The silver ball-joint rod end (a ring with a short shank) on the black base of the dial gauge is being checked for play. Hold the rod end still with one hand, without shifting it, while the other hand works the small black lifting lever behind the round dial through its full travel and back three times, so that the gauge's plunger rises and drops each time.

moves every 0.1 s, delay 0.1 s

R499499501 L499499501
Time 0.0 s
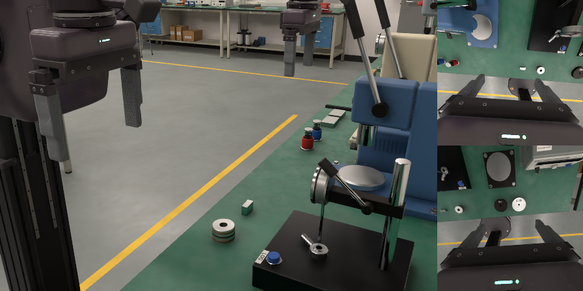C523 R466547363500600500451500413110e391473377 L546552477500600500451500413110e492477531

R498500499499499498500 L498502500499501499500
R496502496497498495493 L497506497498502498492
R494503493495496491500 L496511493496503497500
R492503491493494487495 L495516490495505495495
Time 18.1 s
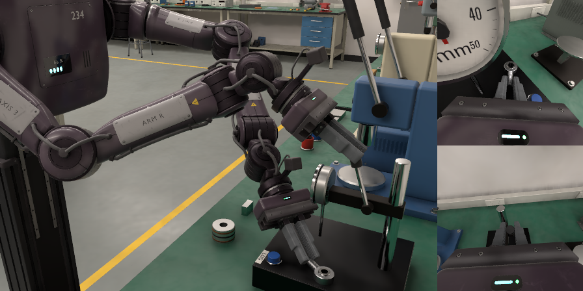C523 R562569400570559460451500413018e442566416 L542621401534553423409500460013e508542518

R516500488504500507500
R509501493502500505500
R503500496501500503500
R500499498
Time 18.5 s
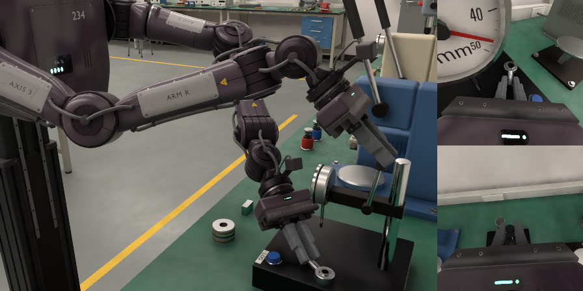C523 R569570396563569464451500413018e448556419 L542621401534553423409500459013e508542518

R496498500499500498500
R491497503498500496500
R482497507496500493500
R474499512494500490500
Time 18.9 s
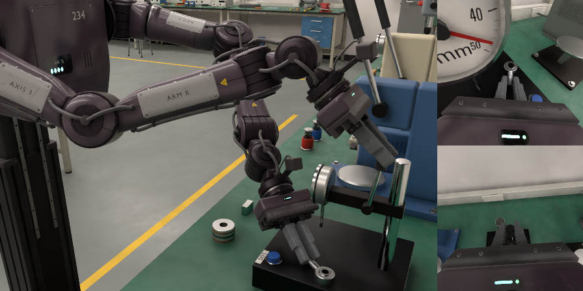C523 R568569397565566463451500413018e446560418 L542621401534553423409500459013e508542518

R468504515493500488500
R467509516493500488500
R472513514493500489500
R478514511494500490500
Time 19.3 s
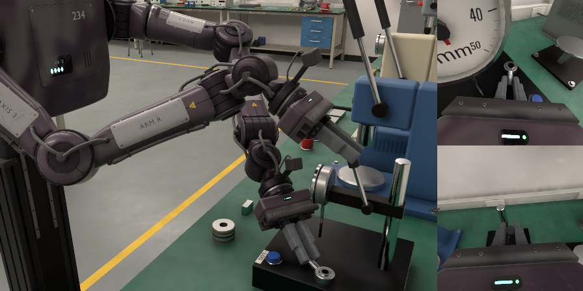C523 R555572405577547457451500413018e431578410 L542621401534553423409500459013e508542518

R484512507496500493500
R490508504498500495500
R494504501
R496502500500500499500
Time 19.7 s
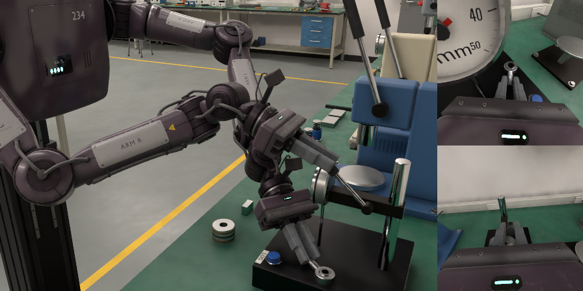C523 R550576408581537454451500413018e426582408 L542621401534553423409500459013e508542518

hold
hold
R498499500500500500500
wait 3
R498499500500500500500
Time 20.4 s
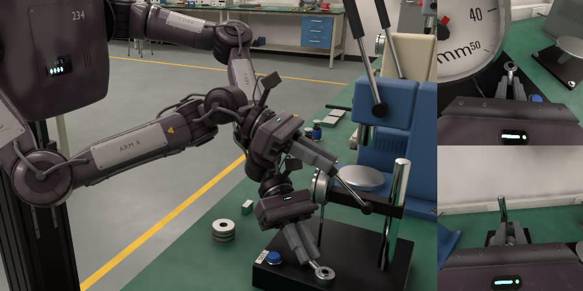C523 R549577408582535454451500413018e426582408 L542621401534553423409500459013e508542518

hold
hold
hold
R498499500500500500509 L498499500500500500512
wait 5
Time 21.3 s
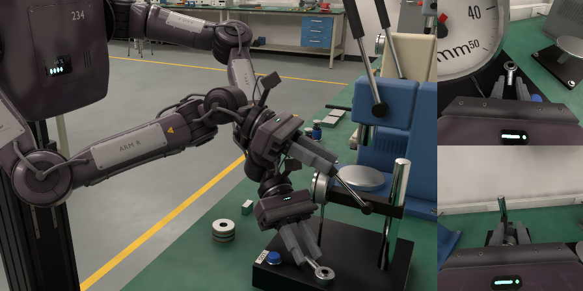C523 R549577408582535454451500413027e426582408 L542621401534553423409500459025e508542519

R499499500500500500503
R494497501501500501500 L498496503
R487493504501500501507 L495493509500500500504
R479486508 L491487518
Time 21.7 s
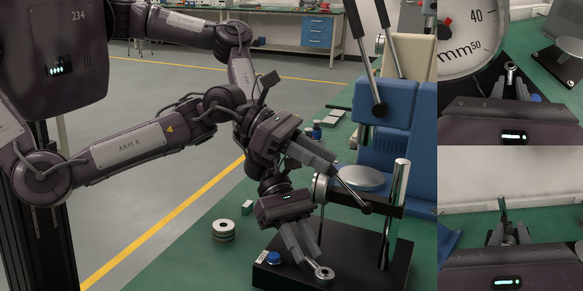C523 R548576408581536454451500413036e425582407 L542621402534553423409500459025e509542519

R472478512500500500506 L487482525500500499508
R467472515 L486478530
R464470516499501500505 L485477532e500484534
R469474514e519467476 L487480528e499485528
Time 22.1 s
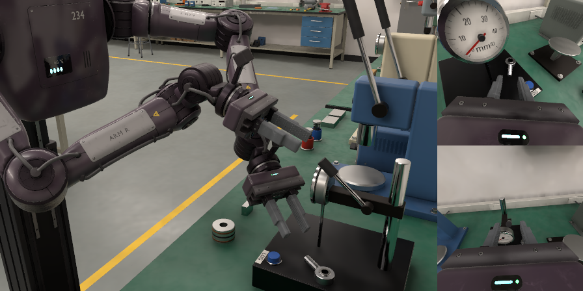C523 R534565415581536454451500413048e427576399 L536611416535553423409501459033e510535535

R478481512500500500500e521453468 L490486520e498490520
R482486508e518439462 L493489515e499494516
R483487503e512441468 L494490512500500500503e498495514
R484488503e505458480 L493492511e498496512
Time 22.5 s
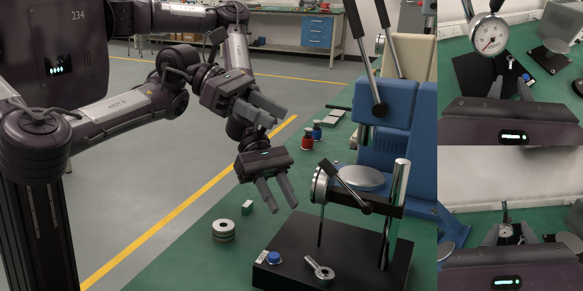C523 R526559418582535454451500413048e435552384 L533606423535553423409500459033e508531544

R488491504500501500503e501478491 L494494508
L497496504
R497499501
L499500499
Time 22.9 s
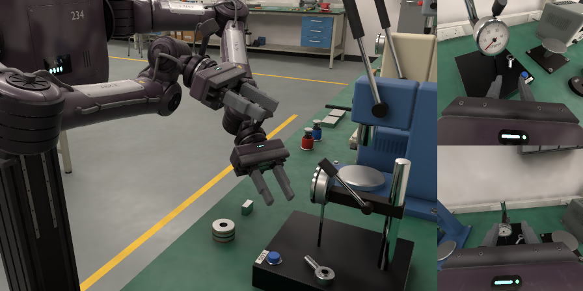C523 R523557419581535454451500413051e435544382 L532605426535553423409500459036e508530547

hold
hold
hold
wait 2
R497499501
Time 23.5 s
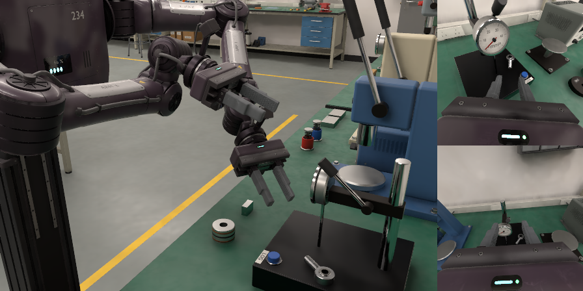C523 R523557419581536454451500413051e435544382 L532605426535553423409500459036e508530547

hold
R497498501
hold
hold
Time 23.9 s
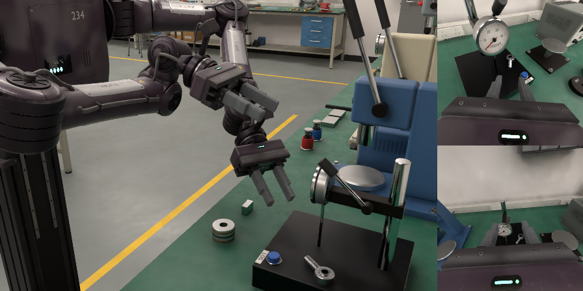C523 R523556419581536454451500413051e435544381 L532605426535553423409500459036e508530547

hold
hold
hold
hold
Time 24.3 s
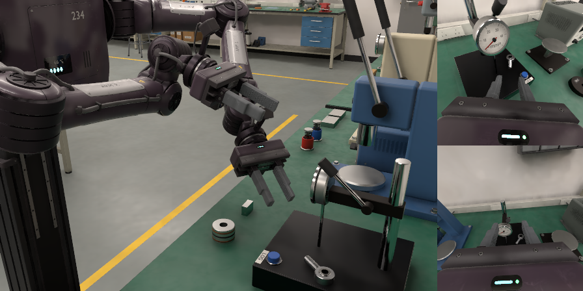C523 R523556419581536454451500413051e435543381 L532605426535553423409500459036e508530547

hold
hold
hold
hold
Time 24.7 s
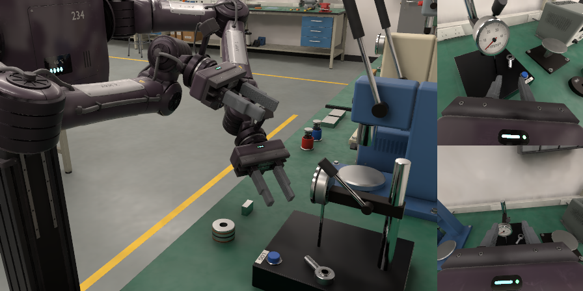C523 R523556419581536454451500413051e435543381 L532605426535553423409500459036e508530547

done
